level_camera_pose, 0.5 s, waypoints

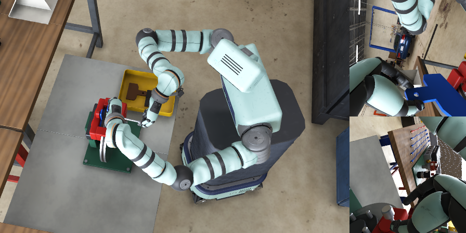R -23 1306 615, -50 86 9, -17 0 -99, 18, tips 12 18 105, 13 60 105, 5 37 62. L -145 1237 623, -44 82 37, -17 33 -93, 11, tips 14 -22 105, 14 -55 105, 5 -38 53. Base. Camera 1628, 6 90 43, 100 -7 0
R494827404450586509483500401018t500500500i500500500m500500500 L464809406456582537483533407011t500500500i500500500m500500500 B500500500

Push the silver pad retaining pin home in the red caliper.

R493833404450586508483499401010t500507500i499495500m500500499 L464809406456582537483533407000t501480494i502519493
